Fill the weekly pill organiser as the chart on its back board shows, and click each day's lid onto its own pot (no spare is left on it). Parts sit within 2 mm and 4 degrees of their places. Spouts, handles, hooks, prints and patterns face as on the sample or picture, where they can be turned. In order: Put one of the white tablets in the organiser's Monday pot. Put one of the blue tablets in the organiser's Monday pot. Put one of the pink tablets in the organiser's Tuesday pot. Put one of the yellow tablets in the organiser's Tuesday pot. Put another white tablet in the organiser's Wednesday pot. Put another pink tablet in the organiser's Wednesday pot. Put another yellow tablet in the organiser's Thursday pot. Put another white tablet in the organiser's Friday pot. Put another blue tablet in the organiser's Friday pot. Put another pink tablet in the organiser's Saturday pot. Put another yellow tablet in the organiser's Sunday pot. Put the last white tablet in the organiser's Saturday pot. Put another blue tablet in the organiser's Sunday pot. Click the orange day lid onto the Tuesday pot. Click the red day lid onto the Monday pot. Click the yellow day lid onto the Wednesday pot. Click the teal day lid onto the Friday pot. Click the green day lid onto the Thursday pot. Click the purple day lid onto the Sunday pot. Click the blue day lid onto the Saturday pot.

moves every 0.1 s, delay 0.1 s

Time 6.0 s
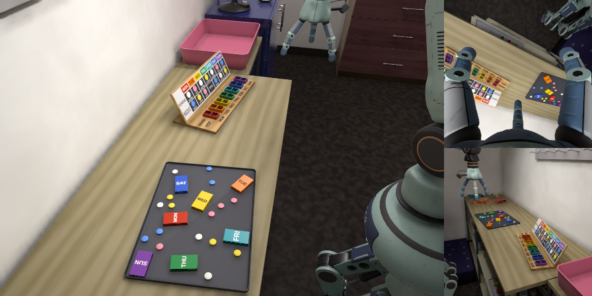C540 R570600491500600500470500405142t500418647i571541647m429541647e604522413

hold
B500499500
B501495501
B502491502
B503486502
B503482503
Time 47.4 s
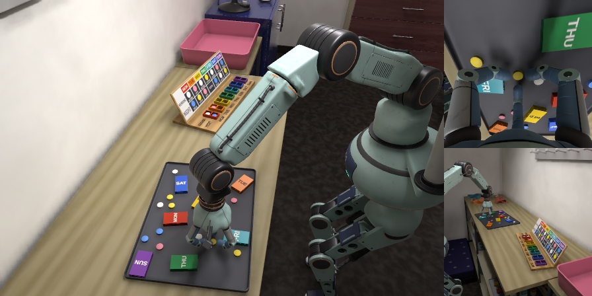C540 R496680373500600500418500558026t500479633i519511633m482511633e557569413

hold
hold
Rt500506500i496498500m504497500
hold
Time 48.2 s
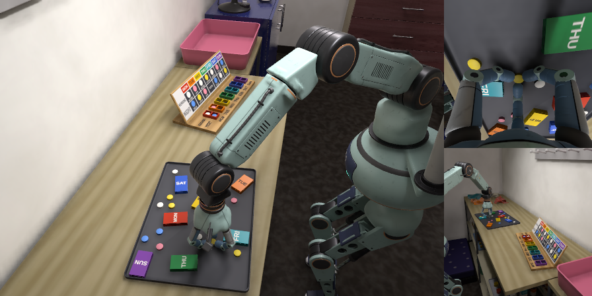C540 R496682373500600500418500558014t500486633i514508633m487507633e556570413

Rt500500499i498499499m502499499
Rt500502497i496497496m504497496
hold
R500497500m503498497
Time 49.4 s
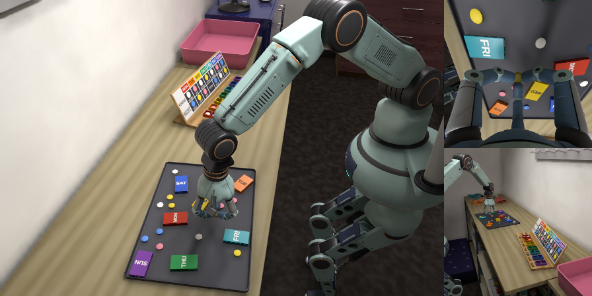C540 R498670391500600500418500558012t500486632i513507632m488506632e560557422

R506489553
R506491554
R506493553
R506494553
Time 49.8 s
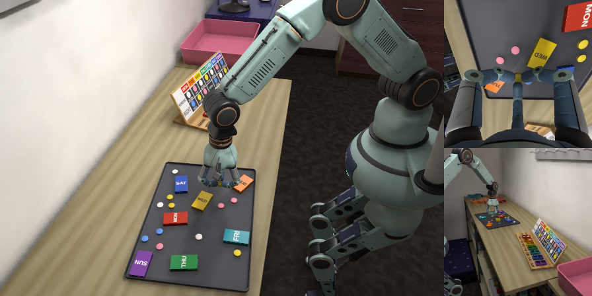C540 R501666414500600499418500558012t500486632i513507632m488506632e564547435

R505495553
R504496554501501500500
R505496554
R505497553
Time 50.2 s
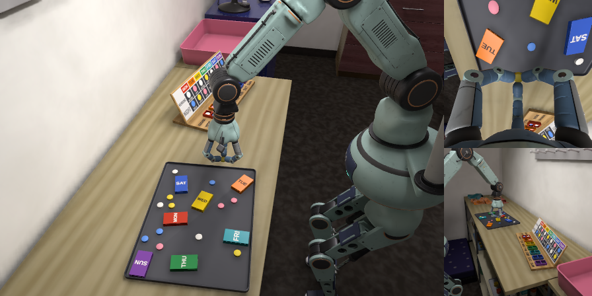C540 R504664437500600500419500558012t500486632i513507632m488506632e567542446

R504498553
R503500553
R503500553
R503501554
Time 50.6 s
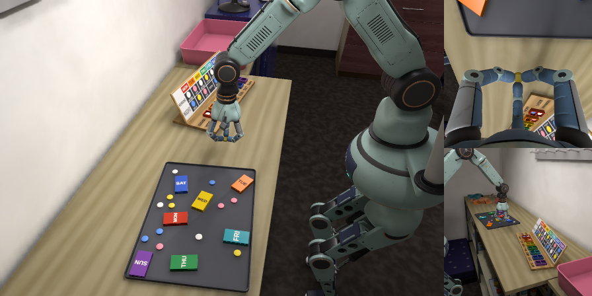C540 R506663461500600499419500558012t500486632i513507632m488506632e569540456

R503501552
R502502553
R501503554
R500505554
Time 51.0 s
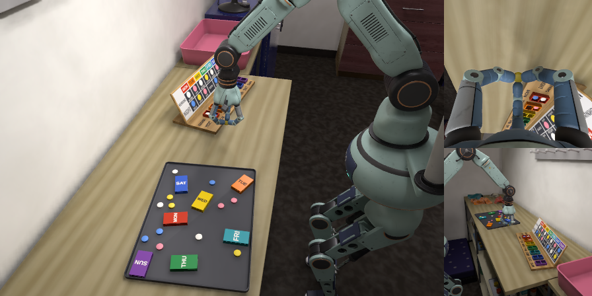C540 R507664484500600499419500558012t500486632i513507632m488506632e569542467

R500506553
R498508553
R496510551
R494511545
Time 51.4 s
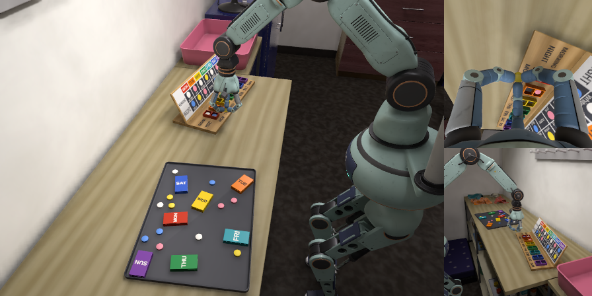C540 R506667508500600499419501558012t500486632i513507632m488506632e567547478

R492512537
R491512528
R491512519
R492509511
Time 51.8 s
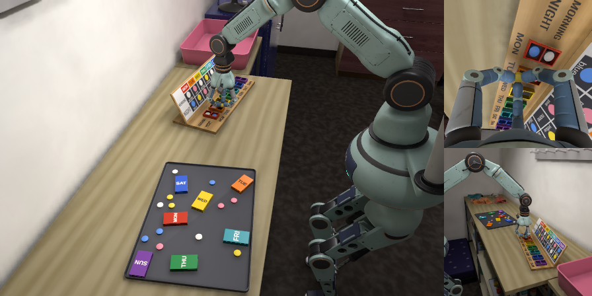C540 R503672523500600499419501558012t500486632i513507632m488506632e563556487

R494507506
hold
R499501500
hold
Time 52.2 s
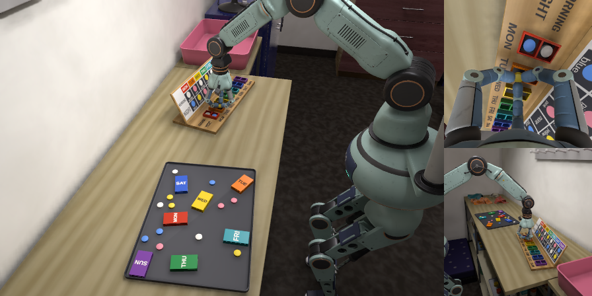C540 R501674525500600500419500558012t500486632i513507632m488506632e561561489

hold
R500502500501499500500i498498499m503498498
R500505500501499499500
R500504499501500498500
hold
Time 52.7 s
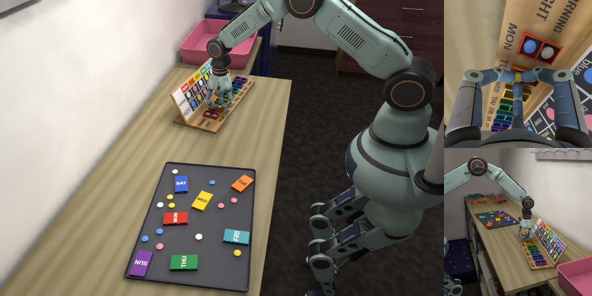C540 R501676525501600501418500558012t500486632i513507632m488506632e561561489

R500500500
hold
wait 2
Rm502498499
Rt500501500i499499500m501499500
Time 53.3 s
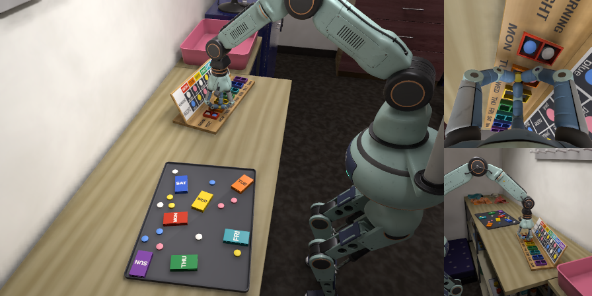C540 R501676525502600501419501558012t500486632i513507632m488506632e560562489

Rt500499500i501501500m499501500
Rt500497500i503502500m497502500
Rt500495500i505503500m495503500
Rt500495500i503502500m495503500
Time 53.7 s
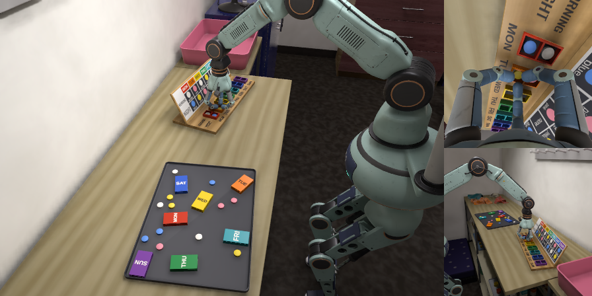C540 R501676525502600501419501558015t500484632i514508632m487507632e560562489

hold
Ri501501500
R500499500
R499493499
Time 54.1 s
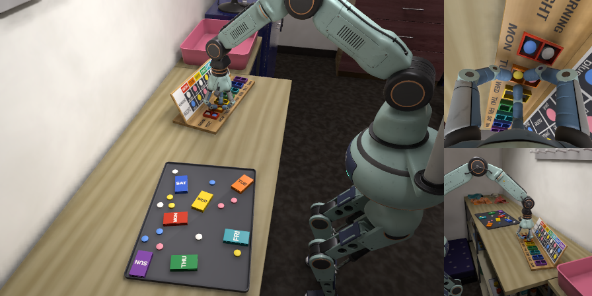C540 R501676525502600501419501558023t500480632i517510632m483510632e560562489

R498487495500499500500t500498500i501501500m499501500
R495484486500497500500
R491482477500495500500m499501500
R486484467499493500500
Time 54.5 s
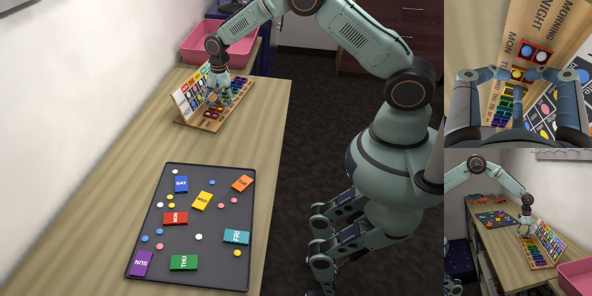C540 R499670521502600501417501555026t500479632i518510632m482510632e561559487

R483487459499492500500
R481490454500491500500
R480492450500490500500
R479495449499489501500
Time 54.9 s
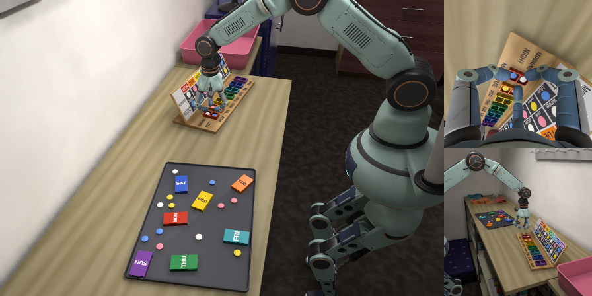C540 R491665503501600501410501544026t500478632i518511632m482511632e560555478

R479498449499489501500
R479500448499489500500
R480501450499490500500
R480503450499490501500
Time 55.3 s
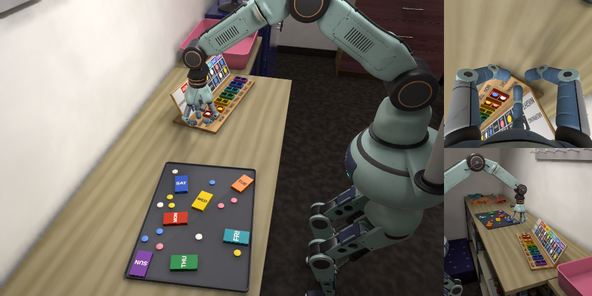C540 R482664480501600501404501529026t500478632i518511632m482511632e556557467

R479504449500489501500
R479506449500489500500
R480509450499490500500
R481511455499491501500
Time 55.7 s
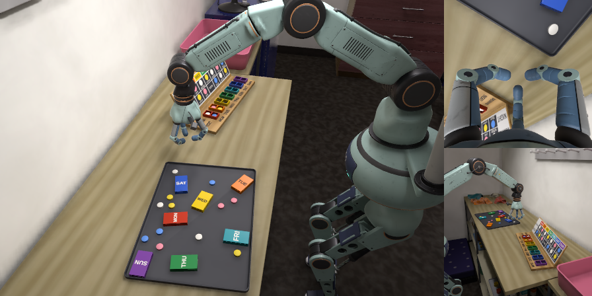C540 R473666458501600501401501513026t500478632i518511632m482511632e551563457

R484512460499492501500
R487512469499493501500
R490513476500495500500
R494513485500497500500
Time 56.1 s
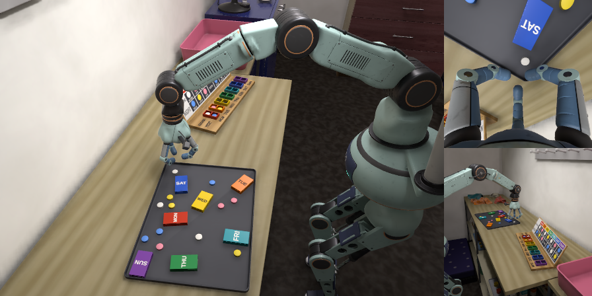C540 R466671442500600500400500501026t500478632i518511632m482511632e546572448

R497511493
R499505497
hold
R500500500
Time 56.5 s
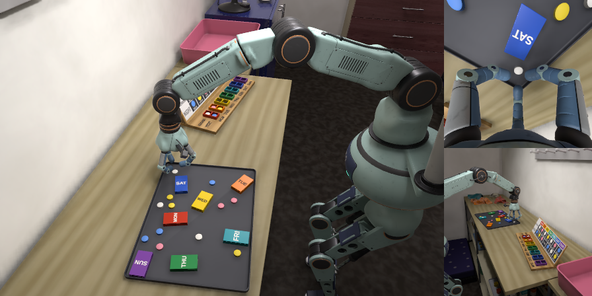C540 R465675438500600500400500500026t500478632i518511632m482511632e544577446

hold
R500502501
R499507501500499500500
R499513501
R499514501
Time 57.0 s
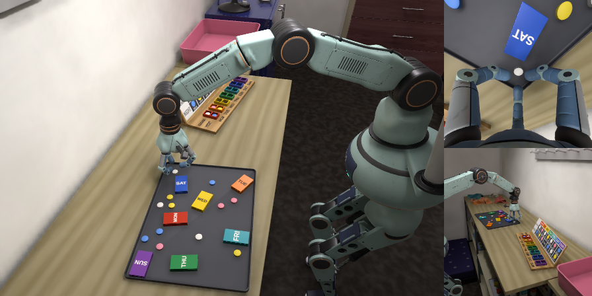C540 R465677439500600500400500499026t500478632i518511632m482511632e544578446

R499512500
R500509500
R500505500
R500503500
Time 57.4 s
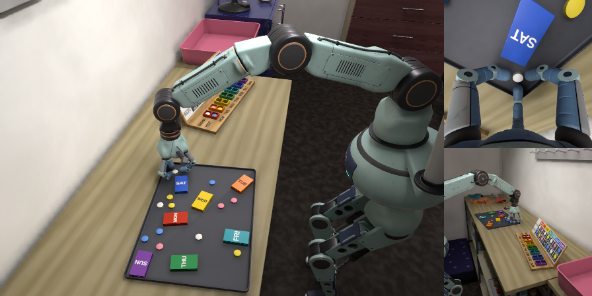C540 R465681439500600500400500499026t500478632i518511632m482511632e543581446

R500501500
hold
Rt500505500i496498500m504498500
hold
Rt500505500i496497500m504498500
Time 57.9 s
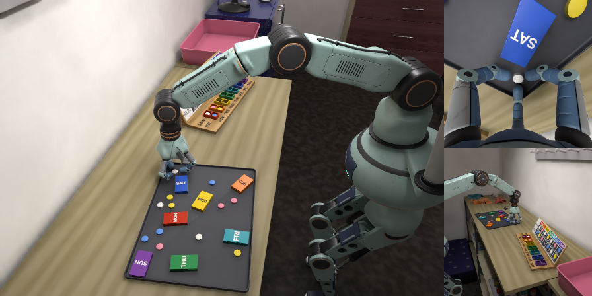C540 R465682439500600500400500499025t500479632i518510632m482510632e543582446

Rt500504500i496497500m504497500
Rt500503500i496497500m504497500
Rt500503500i496498500m504497500
Rt500499500i499500500m501500500
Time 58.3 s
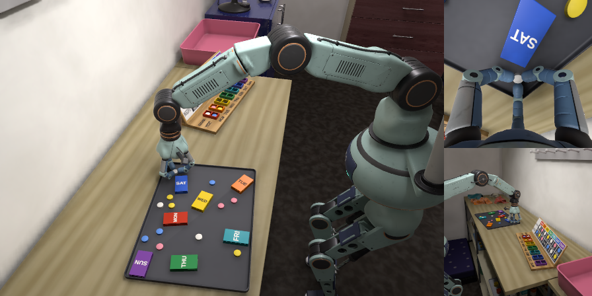C540 R465682439500600500400500499014t500485632i513507633m487507633e543582446

Rt500501498i497498497m503499497
R500500500t500502498i496497497m504498497
R501497501t500503498i495497497
R502493502t500503499i496498498
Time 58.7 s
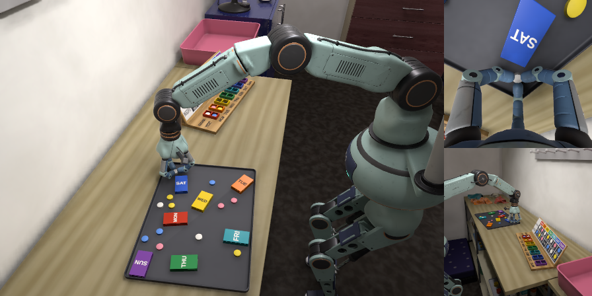C540 R465682439500600500400500499012t500485632i512507632m488507632e543582446

R504488505t500502500i498499499m502498499
R508484509
R515482517500501500500t500502499
R521481526
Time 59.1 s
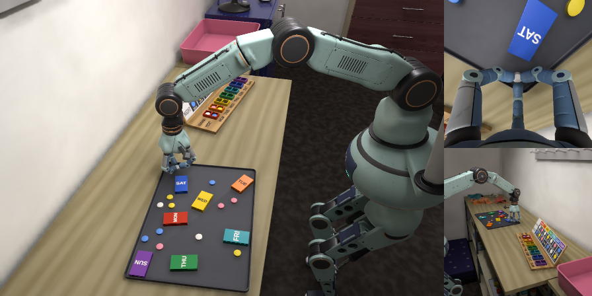C540 R467677441500600500400500499012t500485633i512506632m488507632e545576447

R526482533
R530484538500501500500
R531487540
R531489542500501499500
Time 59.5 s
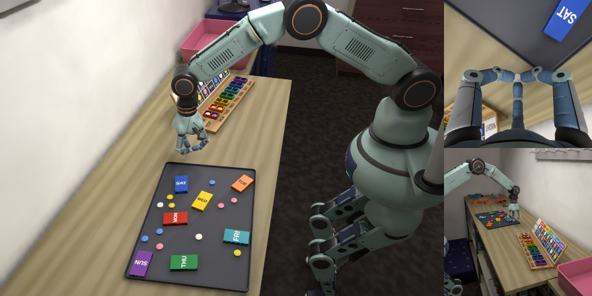C540 R478669455499600500400499500012t500485633i512507632m488507632e552560455

R531491544
R530492545500501499500
R529493545
R528495545501502500500
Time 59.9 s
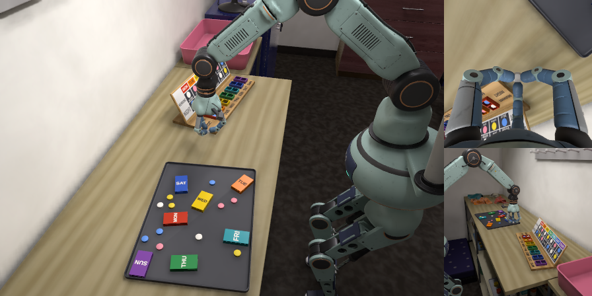C540 R491665474499600499400499501012t500485633i512507632m488507632e560550464

R526496547
R524497548501501499500
R521499550500501499500
R519502550500502499500
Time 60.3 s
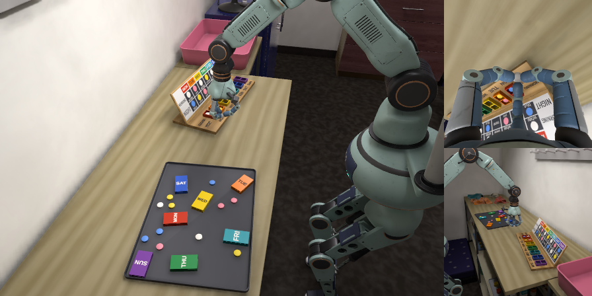C540 R503663494499600500400499503012t500485633i512507632m488507632e567545472

R515504551
R510506552501501500500
R502509552501502500500
R495513550
